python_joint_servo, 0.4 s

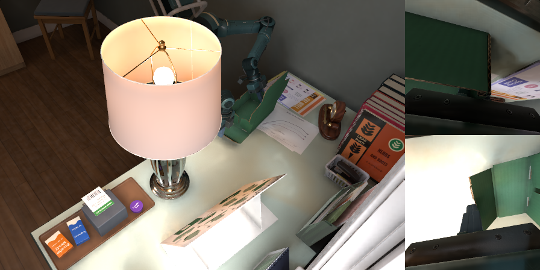R joints 90 34 -85 94 -91 95 -124, 483 -141 64, 1 -2 -100, -7 100 -2, 0. L joints 91 58 -102 128 -130 75 -97, 462 218 27, 55 5 -83, -8 100 1, 9. Torso joints 224. Base. Camera 1052 -916 1136, -43 50 -75, 72 70 5
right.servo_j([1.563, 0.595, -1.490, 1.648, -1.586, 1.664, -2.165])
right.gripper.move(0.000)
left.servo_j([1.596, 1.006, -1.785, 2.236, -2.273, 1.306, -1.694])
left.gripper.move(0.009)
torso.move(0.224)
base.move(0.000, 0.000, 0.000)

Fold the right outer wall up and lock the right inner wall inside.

right.servo_j([1.536, 0.654, -1.495, 1.657, -1.600, 1.635, -2.216])
left.servo_j([1.573, 1.001, -1.804, 2.240, -2.329, 1.297, -1.669])
left.gripper.move(0.004)
torso.move(0.223)
